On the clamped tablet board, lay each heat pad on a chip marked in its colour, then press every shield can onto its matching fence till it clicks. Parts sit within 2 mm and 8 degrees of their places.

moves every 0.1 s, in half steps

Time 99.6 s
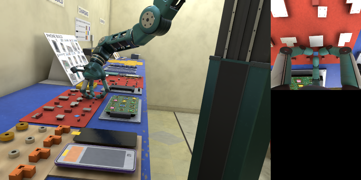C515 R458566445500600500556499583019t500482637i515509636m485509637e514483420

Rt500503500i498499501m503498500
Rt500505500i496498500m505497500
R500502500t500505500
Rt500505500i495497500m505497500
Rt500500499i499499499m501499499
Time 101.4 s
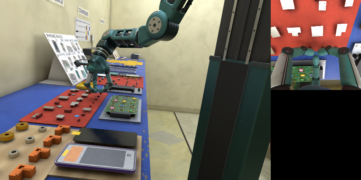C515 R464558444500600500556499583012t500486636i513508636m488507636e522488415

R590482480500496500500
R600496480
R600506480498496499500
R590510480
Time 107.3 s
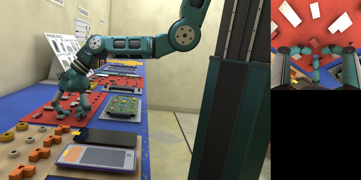C515 R453566395500600500593500536030t500477636i521512636m479512636e534494394

Rt500502501i496498501m504498501
Rt500503501i496498501m504498501
Rt500503500i496498500m504498500
Rt500504500i495497500m504497500
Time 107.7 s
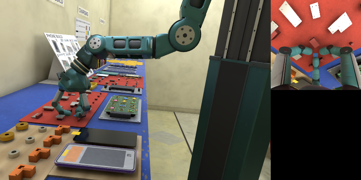C515 R453566395500600500593500536022t500480637i517510637m484510637e534494394

Rt500504500m504497500
Rt500504500i496498500m504498500
Rt500504500i496498500m504498500
Rt500504500i496498500m504498500
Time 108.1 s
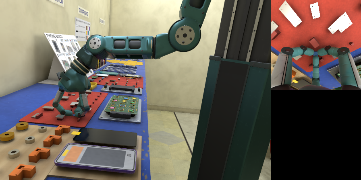C515 R453566395500600500593500536012t500485636i512507636m488507636e534494394

Rt500499500i499500500m501500500
Rt500500498i498499498m502499498
hold
Rt500501499
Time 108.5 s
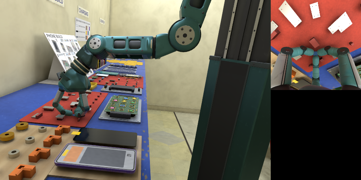C515 R453566395500600500593500536012t500484636i512507636m488507636e534494394

Rm501499499
hold
hold
R500494500
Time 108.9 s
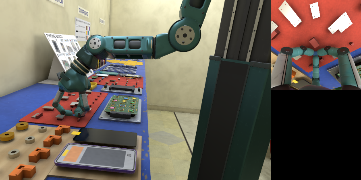C515 R453566395500600500593500536012t500484636i512507636m488507636e534494394

R500488500
R502480501
R506476502
R517468507500494500500
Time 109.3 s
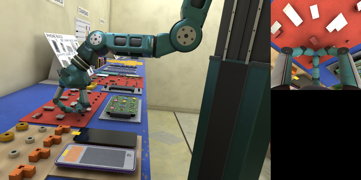C515 R454563395500600500593500536012t500484636i512507636m488507636e535495394

R533466516500484500500
R559472531500472500500
R585480542500460497500
R598488549500452497500
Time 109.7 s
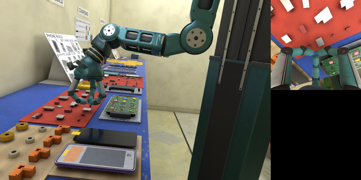C515 R466556401500600500584500554012t500484636i512507636m488507636e545496393

R601498551500450500500
R599506550500452500500
R588510545501458498500
R563508532500468497500
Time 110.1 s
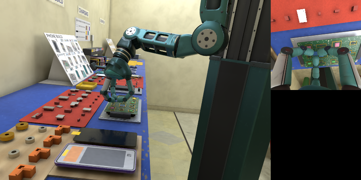C515 R487557412499600500560501580012t500484636i512507636m488507636e553496389

R538508519500480497500
R518506510
hold
R500500500502500497500
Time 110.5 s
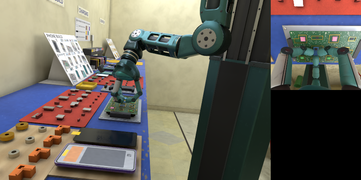C515 R493558414499600499553501585012t500484636i512507636m488507636e553496388

hold
hold
R494510501
R490518503
